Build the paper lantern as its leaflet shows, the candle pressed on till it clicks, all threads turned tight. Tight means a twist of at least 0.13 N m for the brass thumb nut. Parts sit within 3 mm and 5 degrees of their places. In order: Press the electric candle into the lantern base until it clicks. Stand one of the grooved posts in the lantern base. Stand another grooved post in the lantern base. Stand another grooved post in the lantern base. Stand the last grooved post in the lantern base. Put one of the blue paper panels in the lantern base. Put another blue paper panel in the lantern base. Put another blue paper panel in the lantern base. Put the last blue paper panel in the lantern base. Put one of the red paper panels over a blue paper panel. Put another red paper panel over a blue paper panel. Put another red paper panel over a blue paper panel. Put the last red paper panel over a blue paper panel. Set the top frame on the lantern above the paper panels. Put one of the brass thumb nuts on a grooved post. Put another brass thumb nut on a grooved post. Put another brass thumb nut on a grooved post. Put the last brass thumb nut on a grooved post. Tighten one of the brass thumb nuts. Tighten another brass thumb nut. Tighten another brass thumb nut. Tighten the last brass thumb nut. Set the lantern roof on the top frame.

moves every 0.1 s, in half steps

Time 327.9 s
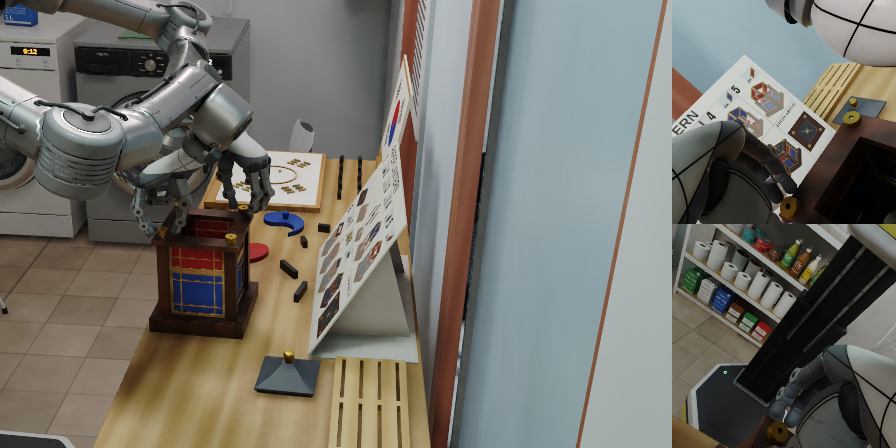C524 R433657596500600500400500508026t515530634i526572636m507572635r489544571e420596522 L465657623500600500412500548026t515471634i525428635m507428635r489457571e422598722

Le480550495
Le466576492
Le459584484
Le457584478
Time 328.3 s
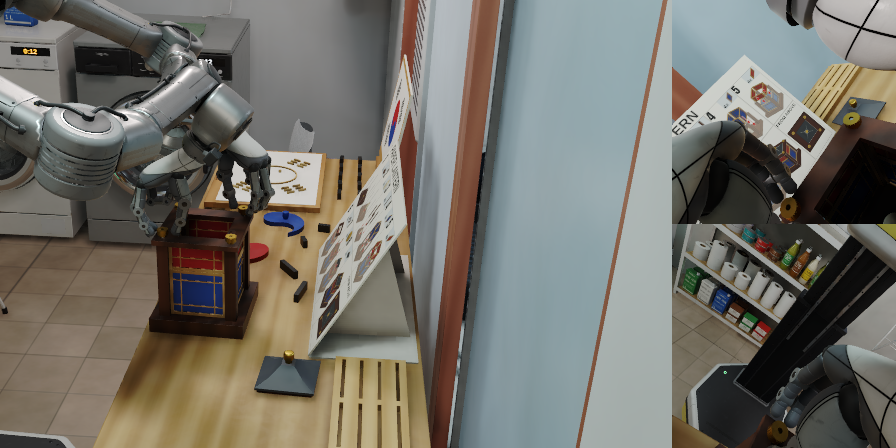C524 R433657596500600500400500508026t515530634i526572636m507572635r489544571e420596522 L465656623500600500412500548026t515471634i525428635m507428635r489457571e415612720

Le454582470
L498502500500498500500e460570470
Le477538481
hold
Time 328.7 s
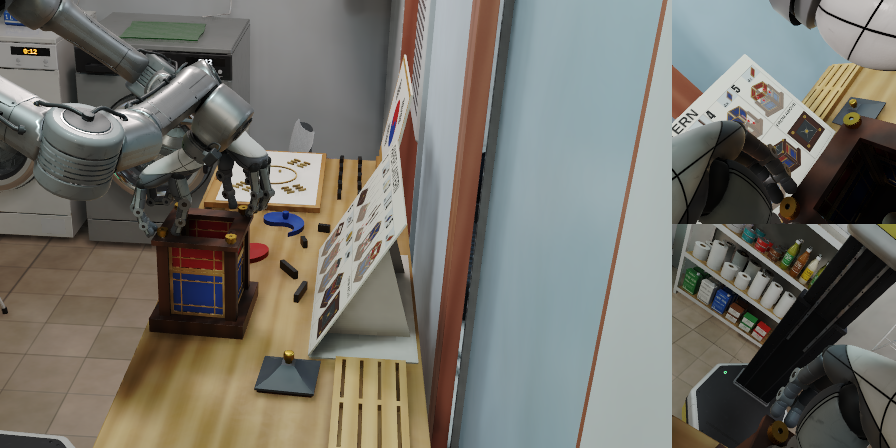C524 R433657596500600500400500508026t515530634i526572636m507572635r489544571e420596522 L464657623499600499412500547026t515471634i525428635m507428635r489457571e408626715

hold
hold
hold
R498500498500502500500t500503500i500496500m500496500 L498500500500502500500t500497500i500503500m500502500
R498500498500506500500t501504500i500495500m500495500 L498500500500504500500t501494500i500506500m500506500
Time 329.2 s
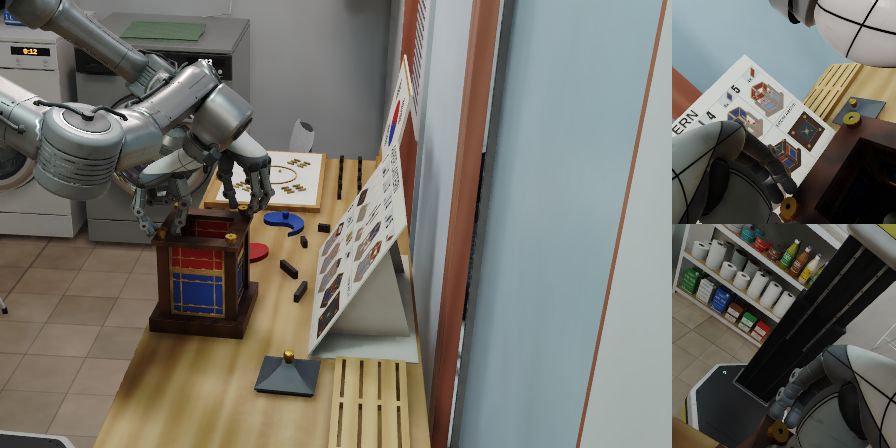C524 R433657596500600500400500509022t515531634i526570636m507570635r489544571e420596522 L465657623500600500412500548023t515469634i525430635m507429635r489457571e408626715

R498500500500508500500t501504500i500494500m500495500 L498500500500508500500t501496500i500504500
R498502500500514500500t501504500i500494500m500495500 L498500500500516498500t501496500i500505500
R498502500500536500500t501503500m500495500 L498502500500536498500t500497500i500505500m500504500
R498502500500558498500t501503501m500499500 L498502500500556500500
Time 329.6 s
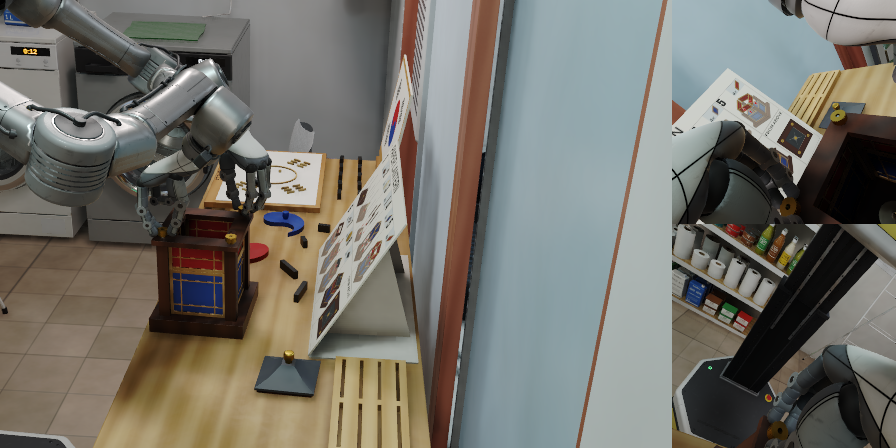C524 R433657596500600499404500530013t516536634i526564636m507564636r489544571e418597519 L465657623501600500424500565013t516464634i525435636m507435635r489457571e408623718

R498502498502580498500t500503499i499497499m500498499 L498502500500580502500i500501499m500499500
R498502498502596500500t501512496i498492497m500493496r500500498e446514421 L498502500500598502500t501489497i499506498m500504498r500500499
R498502498502602500500t502520492i497488496m499489495r500500497 L498500502498604502500t502478492i498511496m499510495r500500497
R498500498502606498500t501517494i498490496m499491496r500500497 L500498502498604502500t503472488i498514495m499514494e555422481
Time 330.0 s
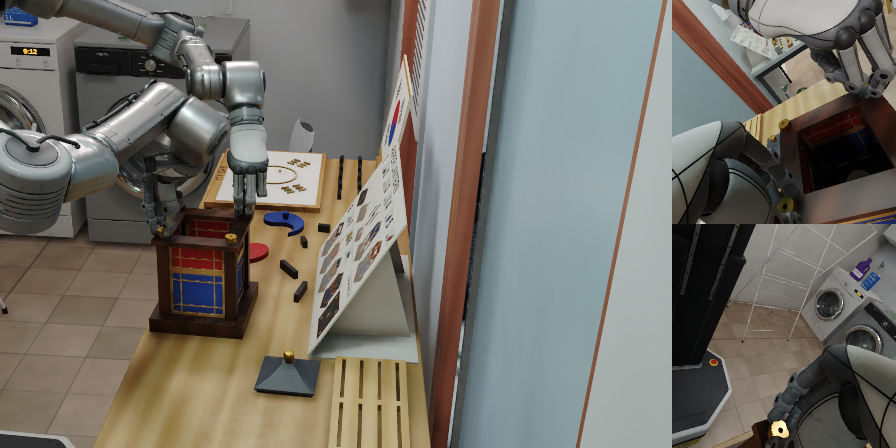C524 R433657596500600498448501585009t517538633i526563636m506563635r489544569e408600503 L465657624500600501487499599009t517461633i525437635m506435635r489457569e418604724

R498500498502606498500t501516494i498489496r500500497 L502498500498604502500t502475489r500500497
R496500498502606498500t501516494r500500497e422548452 L500496498498606502500t502476490i497514495m500513494r500500497
R496500500502604498500t501516494i498490497r500500497 L500496496498606502500t502477490i497513495r500500497
R496500502502604496500t501516494r500501497e420594500 L498496496500606502500t501479491i497512495r500499497
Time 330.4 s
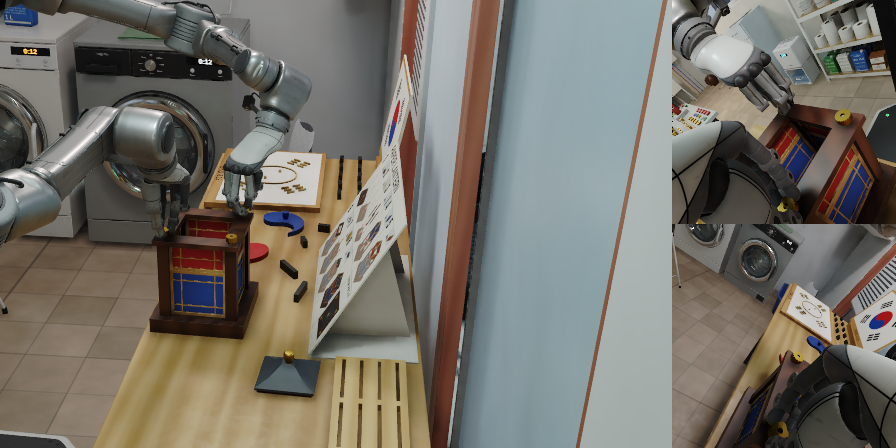C524 R433657595499600499516502599009t517538633i526563635m506562635r489544566e392610493 L465657624501600500554500584008t517461633i526438635m506436634r489457566e429596711

R496500502502606496500t501516494r500501497 L498496496500606500500t501480492i498511496m500511495r500499497
R496500502502606496500t501516494m500494497r500501497 L498498496502606500500t501481493i498510497m500510496r500499497
R496500504500606496500t500515495i498492497r500501497 L496498496502606500500t501482493i498509497m500509496r500499497
R496500504500598496500t500515495m500494498 L496498496502598500500t501483494i498508497e527462407
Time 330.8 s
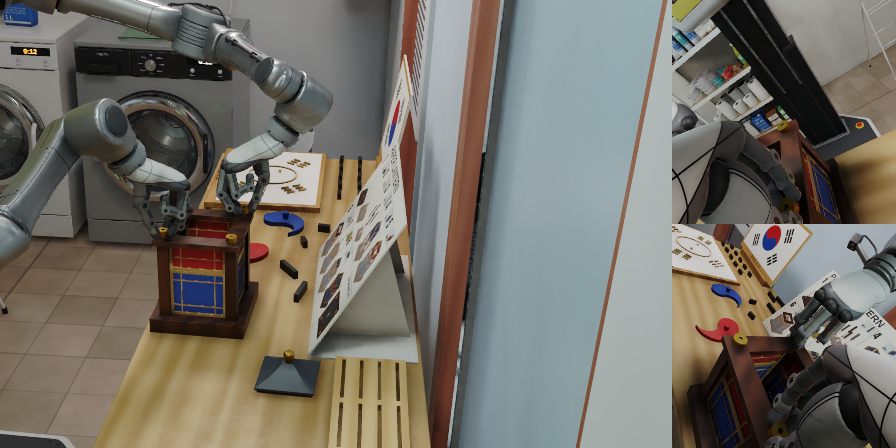C524 R432657596499600501587500550009t516537634i526562635m506562634r489545562e378633503 L465657623500600498599500511008t516462633i526438635m507437634r489455562e436593690

R496498502498562498500t500515495r500501498 L496498498504562500500t501484494m500507496r500499498
R496498502498522498500t500515495m500495498r500501499 Lt500485495i498507497m500506497r500498499
Rt500512496i498494498m500496498r500501499 L496496500502504500500t500485495
Rt499509497i498495498m501497498 Lt500484495
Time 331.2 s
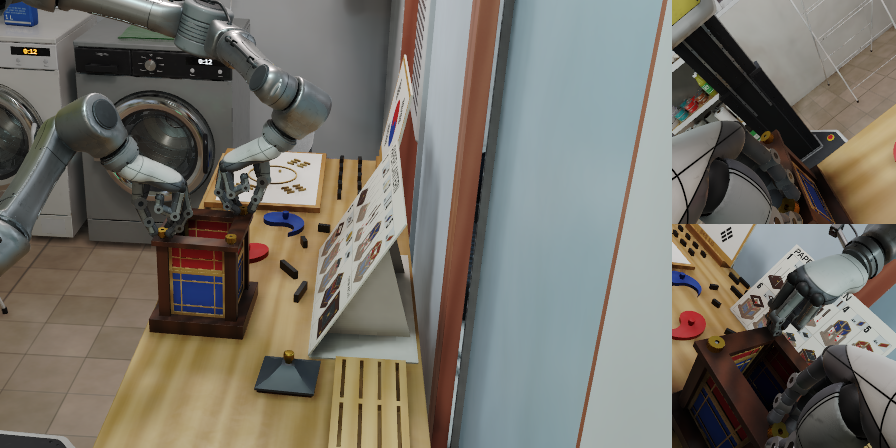C524 R432657596500600501594500533009t516537634i526562635m506562635r489546560e376640511 L465657623500600500600500493009t517462633i525438635m507437634r489453560e439589683

Rt499509497 Lt501483494i499508497m500508497
Rt499509497i499495498m500497499 Lt501482494
Rt500505499i500498500m500499500 Lt500491497i499504498m500504498
R498500500498498500500t500501500i500500501m499500500 L498498500500498500500t500501500i499500500m500500499
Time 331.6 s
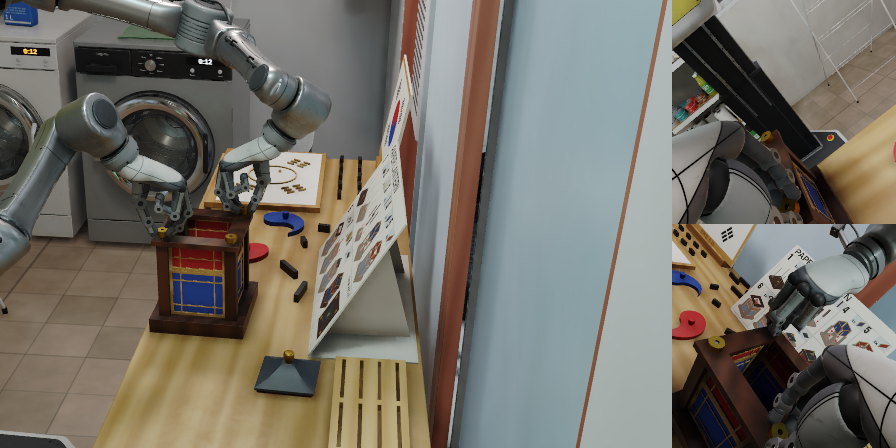C524 R432657596500600500594500533011t516536634i526563636m507563635r489547560e376640512 L465657623500600500600500493010t516462634i526437635m507436635r489453560e439589683

R498500500498492500500t500499500i500501500 L498498498500494500500i499499500
R498500500500486500500m500501500 L498498498500488500500t500501500m500499500e502494504
R498500498500472500500i500501499 L498498500500472500500i499500500
R498498500500454500500t500499500i500501500m500502500 L498496502500452500500t500501500i500499500m500499500
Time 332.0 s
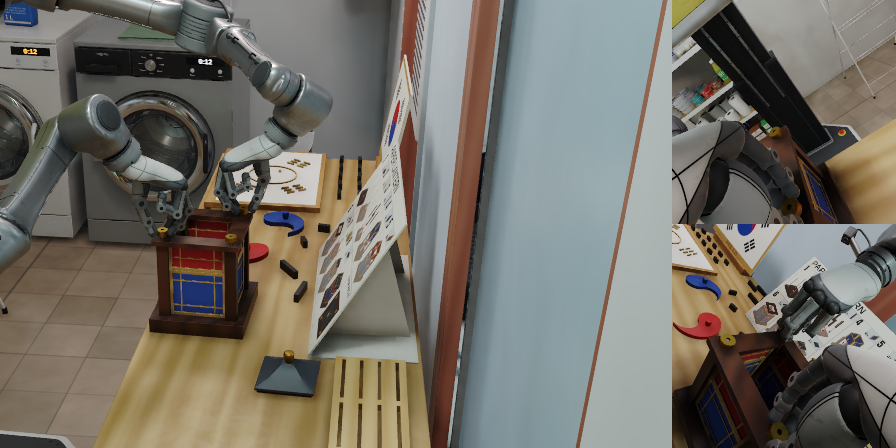C524 R432657595500600499587500549014t516535634i526564635m506564635r489547560e378637508 L465656623500600500600500509014t516464634i525434636m507435635r489453560e439588685

R498496500500432502500t499496500i500505500m500506500r500500501 L498496502500432500500t499504500i500496500m500496500
R498498500500410502500t499495500i500507500m500507500r500498505 L498498502500412500500t499506500i500495499m500495500r500502505e482506581
R500500498502400502500i500505500r500497507 L498502504498400500500t499504500r500501505
R500500498502396502500t500499500m500502500r500497507 L498502506498396500500i500498500r500501506
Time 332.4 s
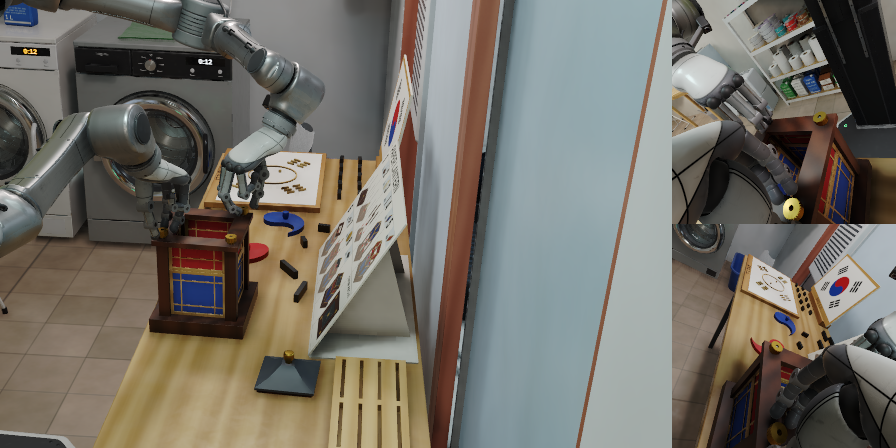C524 R432656595501600498536502593025t515530634i526570635m506571635r489544566e386619495 L465656623500600502571499570024t515470634i525430635m507430635r489454565e435590702

R500500498502396502500r500499506e573392482 L498500504498394500500r500501505e461504600
R500498498502396504500 L498502504498394498500r500502505
R500498500502396504500r500500503e576436536 L496502504498396498500r500502504
R500498502500398504500 L492502502496400498500e447548563
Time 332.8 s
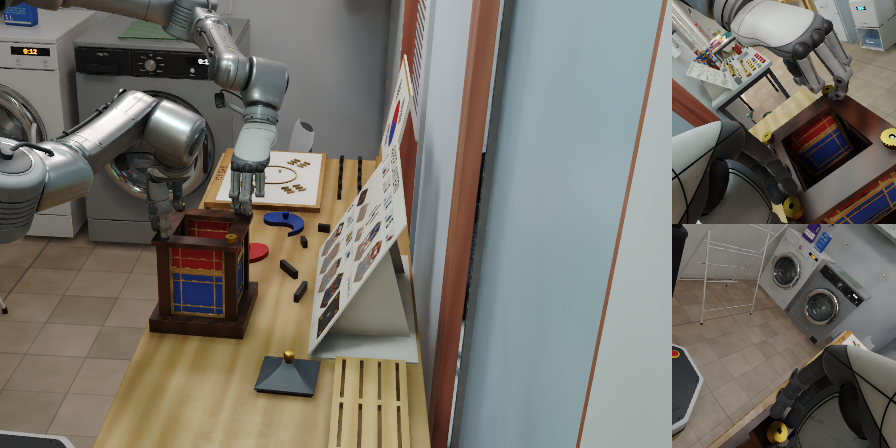C524 R433656595501600499460501592025t515530634i526571636m506571635r489543571e402600496 L465656623499600502500498600024t515470634i526429635m507430635r489457571e426590720

R500498502500400504500 L492502500496400498500e440586541
R500500502500398504500 L494502500498398496500e445598515
R498502502498396502500 L496502498500396496500
R498504502498394502500 L498506496500394496500
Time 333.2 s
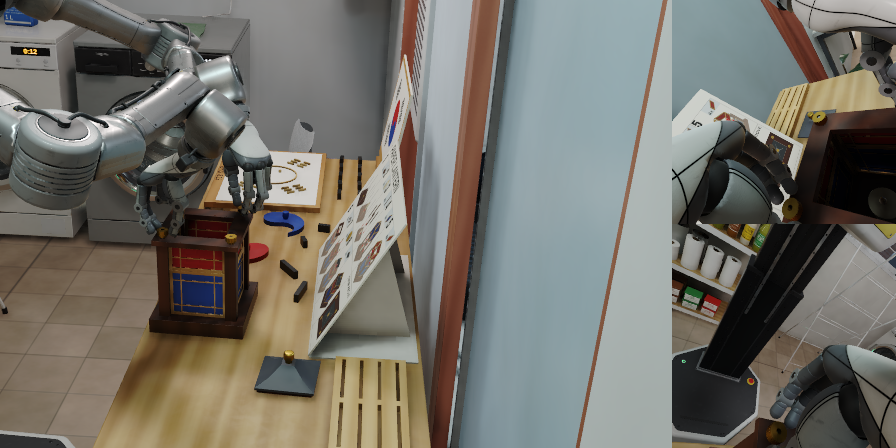C524 R433656596501600501407500537024t515530634i526571636m506571635r489543571e415596512 L465656623498600500430499571024t515470634i526429635m507430635r489457571e415609724

R498506500498414502500 L498506498500414496500
R498504500496456500500 L496506498500456496500
R498502500496488500500
L498502500
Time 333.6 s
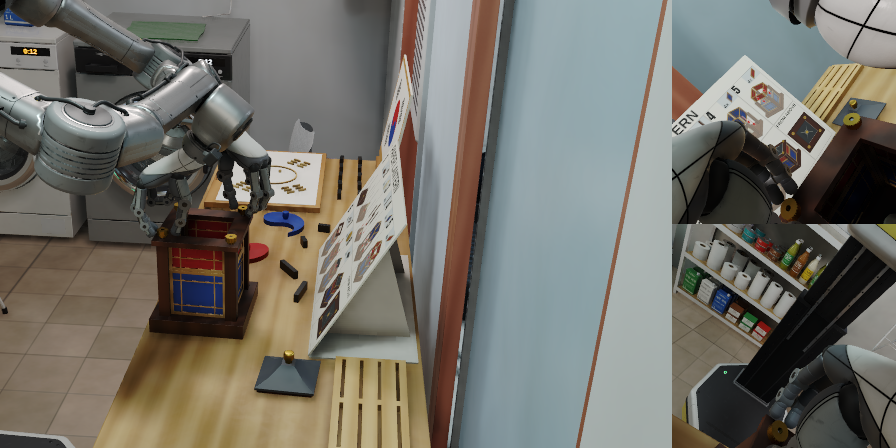C524 R433657596500600500400500508024t515530634i526571636m506571635r489543571e421594522 L465657623500600499412500548024t515470634i526429635m507430635r489457571e411620718

hold
Rt500502500i500496500m501497500 Lt500498500i500503500m500502500
R498500498500502500500t501504500i500495500m501495500 L496502500500502500500t501496500i500505500m500504500
R498502498500506500500i500494500m500495500 L494502500500506500500m500504500
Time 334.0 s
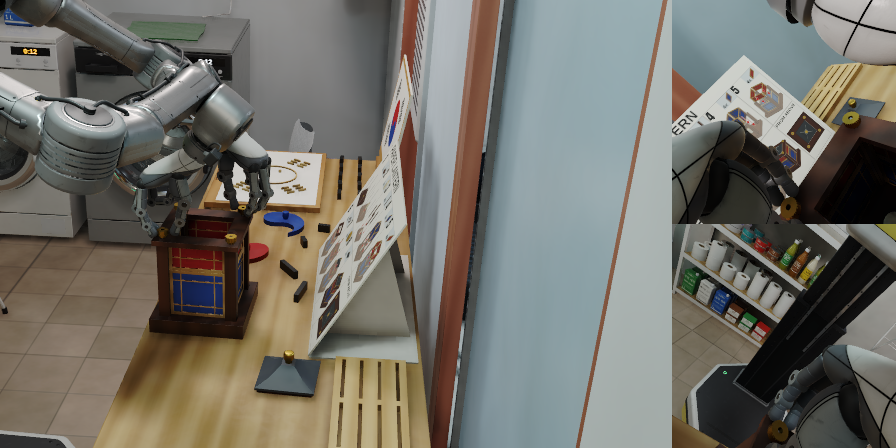C524 R433657596500600500400500509018t516533634i526567636m507568635r489543571e421594522 L464657623500600500413500549019t516467634i526433635m507432635r489457571e411620718

R496502500500512500500t501503501i500495500m500495500 L496500500502510500500t501496500i500505500m500504500
R496500500500524500500t500503501m500495500 L498500500502522500500i500504500m500504500
R498500498500542498500t501504501i499499500 L498502500500544500500t500497500i500500499m500499500
R498502498500566498500t500504499i499497499m500497499 L498502500500566500500t500497501i500499500
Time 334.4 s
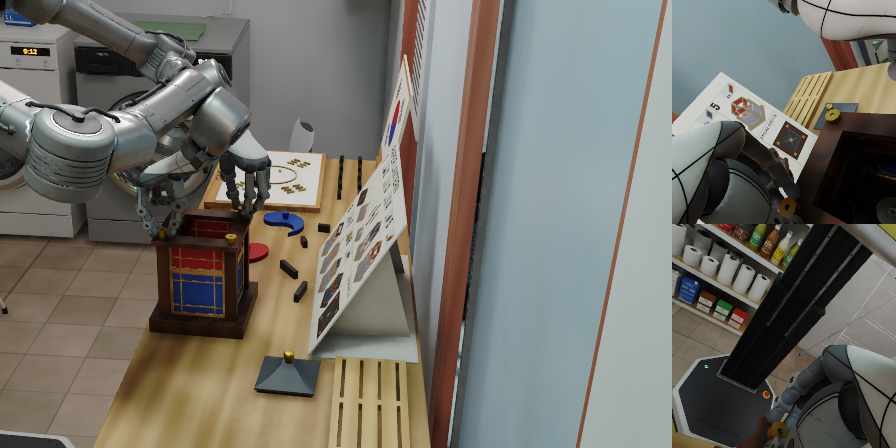C524 R433657596500600499406501534012t516536635i526564636m507564636r489543571e418595517 L464657623500600501428499570014t516464634i526435635m507434635r489457571e413615721

R498502498502588500500t501513495i498492497m499493496r500501497 L498502502500588502500t501491497i499507498m500505498r500500499
R498502498502598500500t501516494i498491497m499492496r500500497e444510421 L500500502498600502500t502479492i498513496m499512495r500500497
R498502498502600498500t501512496i499493498m499495498r500500497 L500498500498600502500t503472487i497517494m499517493
R498500498502602498500t500511496i499492498m500495498r500500497 L500498502498600502500t502475489i497513495m499513494r500500497
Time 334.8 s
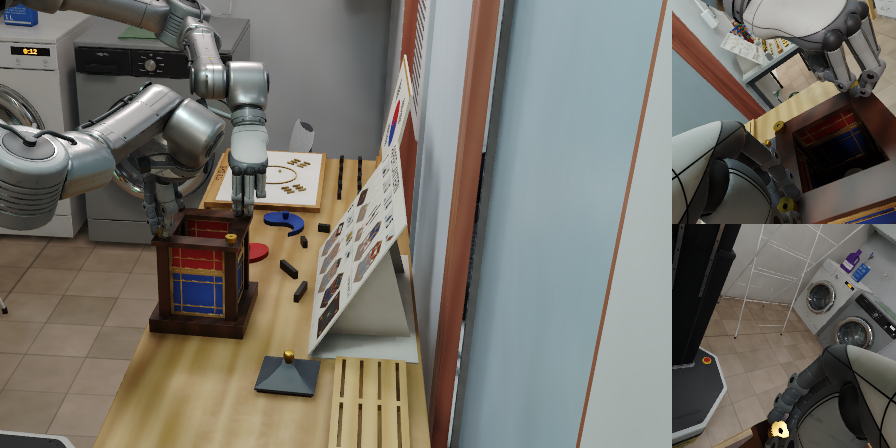C524 R433657595500600498454501589009t516537634i526563636m506563635r489543568e407598501 L465657623501600502494498600008t517461633i526438635m506436635r489457568e422596724

R498500498502604498500t500512496r500500497 L502498500498604502500t502476490r500500497
R496502500502606498500t500511496i498492497r500500497e422554456 L500496498498606502500t502478491m500512495r500500497
R494502500502604498500t500510497i498493497m500496498r500501497 L500496498500606502500t501480492i498512496m500511496r500499497
R494502502502604496500t500510496r500501497e422602506 L498496498500606502500t501481493i498511496m500510496r500499497
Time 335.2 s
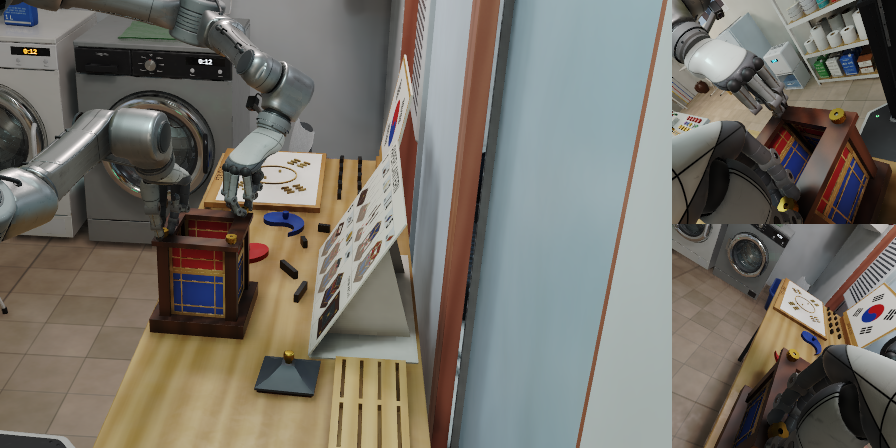C524 R432657595499600499531501595010t516537634i526562635m507563635r489544564e392609492 L465657623501600500567499574008t517461633i526437635m507436635r489456565e432590710

R496502502500606496500t500512496r500501497 L498496498500606502500t501483494i498510497r500499497
R496500502500606496500t500514496i498493498m500495498r500501497 L498498498502606500500t500485494i498509497m500508496r500499497
R496500502500606496500t501517494i498491497m500494497 L498498498502606500500t500486495i498508497m500507497
R496500502500590496500t501518494i498490497m499493497r500502499 L496496498504590500500t500488496i499507497r500499498
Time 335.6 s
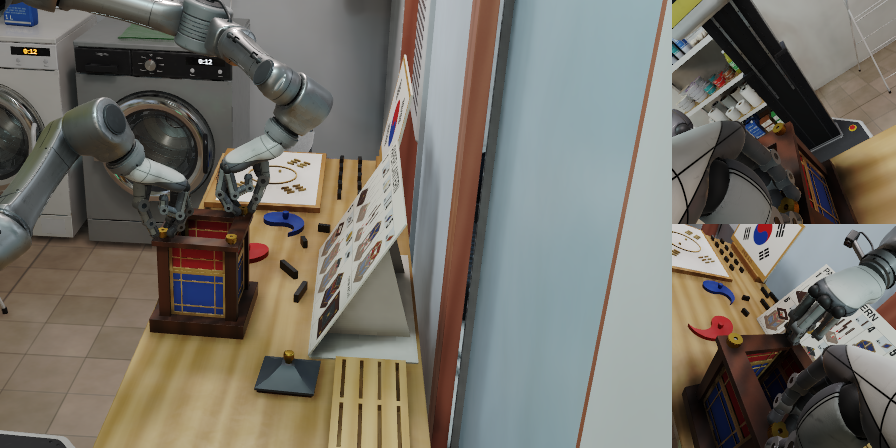C524 R432657595499600500585501553009t516537634i526562635m507562635r489545561e379633503 L465657623500600499599500514009t517462634i526438635m507436635r489455561e438589689

R496500504498550498500t500517494m499494497 L496498498504548500500t500487496r500498499
Rt500516495i498491497 L498498498502514500500t500486495i499506498m500506497
Rt500515495i498492497m500495498 Lt500485495
Rt500512496i498493497m500496498 Lt500485495
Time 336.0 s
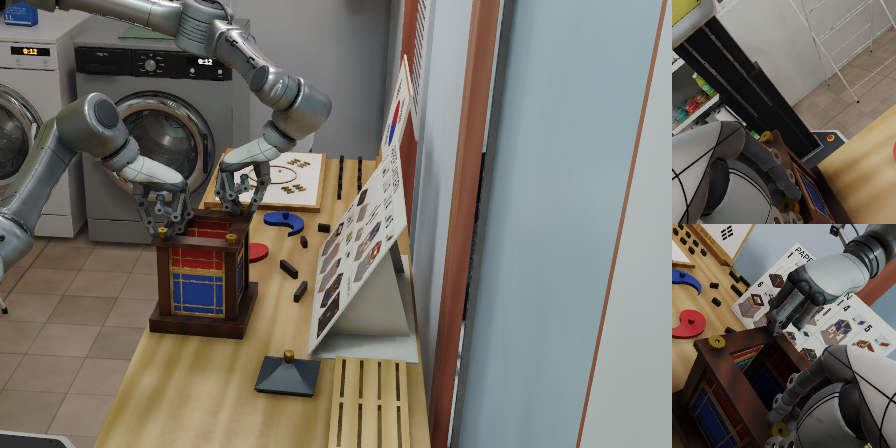C524 R432657595499600500594500533009t516537634i526562635m506562635r489547561e378638510 L465657623500600500600500492009t516462634i526438635m507436635r489453560e439589683

Rt500512496 Lt500485495i498508497m500507497
Rt499508497i499495498m500498499 Lt500487496i498507498m500506498
R496500500500498498500t500504499i500498500m500499500 Lt500495498i499503499m500503499
R496500498500496498500t500501500i500500501m500500501 L498496500500498500500t500501500i500499500m499500500
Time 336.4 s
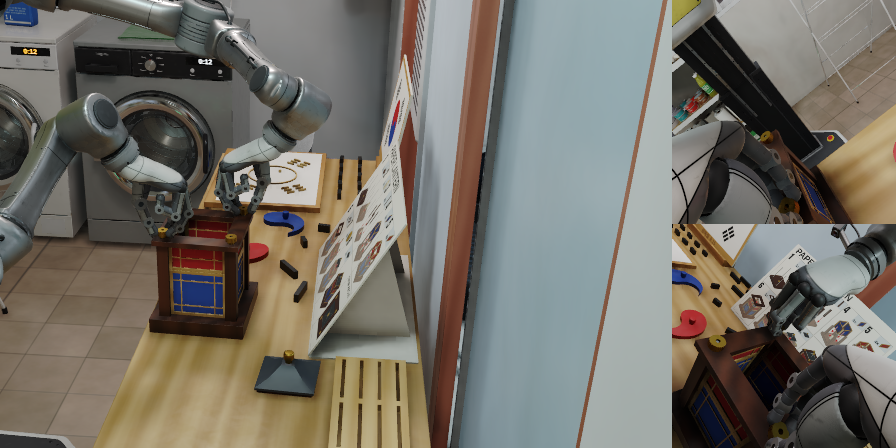C524 R432657595500600500594500534011t516536634i526563636m506563635r489547561e378638510 L465657623500600500600500493010t516463634i526438635m507436635r489453560e439589683

R496498498500490500500t500499500i500501500m500501500 L498496500500492500500m500499500
R498498500500484500500 L498496500500484500500i500499500
R498498500500468500500t500499500i500500499m500501499 L498498500500466500500t500501500i500499500m500499500e499496524
R498496500500448500500t500498500i500502500m500502500 L498496502500446500500t500502500i500498500m500497500
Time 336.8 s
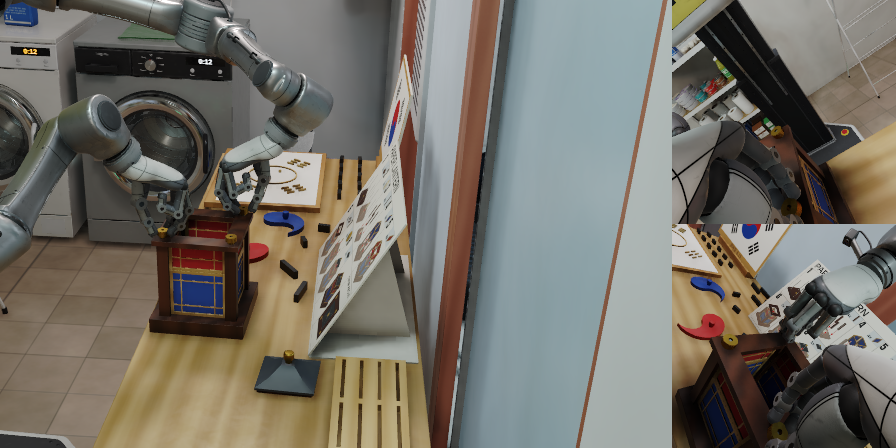C524 R432657595500600499586500552014t516535634i527564636m506565635r489547561e379635506 L465656623500600500599500513014t516465634i527435636m507434635r489453560e439588686

R498498498500424500500t499495500i500507500m500506500r500499502 L498496502500424500500t499505500i500494500m500495500r500501502
R498500500500406502500i499507500m500506500r500498505 L498498502500406498500i499493499r500503506
R500500498500398502500i499504500m501505500r500499506 L498502504498398498500i499496500r500503507e471510600
R502498498502396502500t500499500m501501500r500499506 L498502506496396500500r500502507
